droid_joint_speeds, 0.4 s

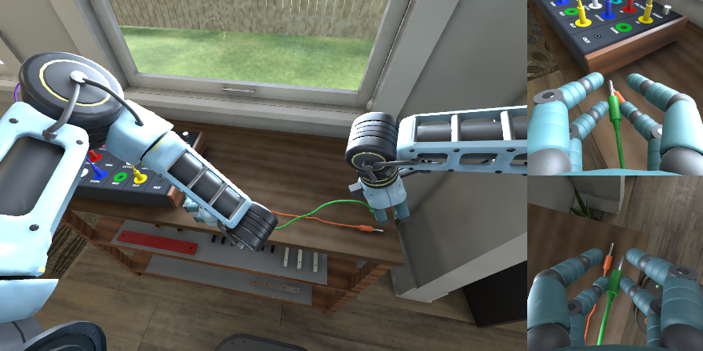R joints 122 32 -122 116 -87 91 61, 434 -201 138, 15 -46 -88, -97 -26 -3, 23, tips 19 -20 131, 19 19 131, -19 12 133, -19 -13 134. L joints 108 16 -133 123 -115 109 75, 422 227 90, 49 74 -46, 84 -54 3, 23, tips 18 20 131, 19 -20 132, -19 -14 133, -19 12 132. Torso joints 599. Base. Camera 131 13 537, 66 12 -75, 18 -98 0

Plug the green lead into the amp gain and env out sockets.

[0.06, -0.12, 0.43, -0.57, 0.55, 0.04, 0.16, 0.79, 0.000, 0.000, 0.000, 0.000, 0.000, 0.000, 0.000, 0.000, 0.000, 0.000, 0.000, 0.000, 0.34, 0.53, 0.60, -0.23, 0.92, -0.27, -0.26, 0.79, 0.000, 0.000, 0.000, 0.000, 0.000, 0.000, 0.000, 0.030, -0.014, 0.000, -0.020, -0.006, 0.003, 0.000, 0.000, 0.000]
